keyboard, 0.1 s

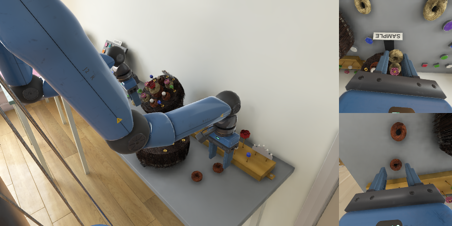R 160 566 578, 0 100 0, -64 0 77, 51. L -161 506 890, 24 96 13, -49 0 87, 37. Camera 620, -1 54 84, 100 2 0

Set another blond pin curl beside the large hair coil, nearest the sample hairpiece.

L> d5 r1 s11 q4 x5
